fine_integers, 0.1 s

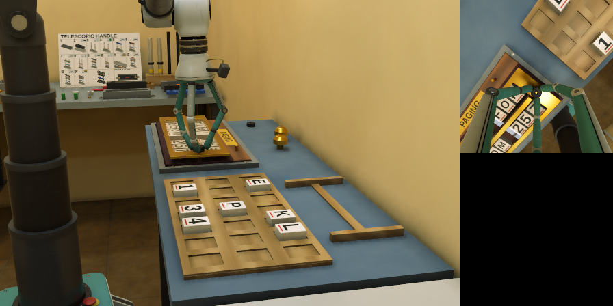R 343 -226 49, 2 -2 -100, -100 1 -2, 21, tips 0 -16 199, 14 8 199, -14 10 199. Base. Camera 26 -1263 360, 34 90 -29, 94 -35 0
34255,-22589,4874,-22143,22277,-520,2076,0,-1644,19863,1442,788,19859,-1424,1013,19877,0,0,0

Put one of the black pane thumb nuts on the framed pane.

34278,-22602,4689,-21414,22994,-537,2235,0,-1786,19869,1543,842,19863,-1584,1026,19888,2,-8,-1
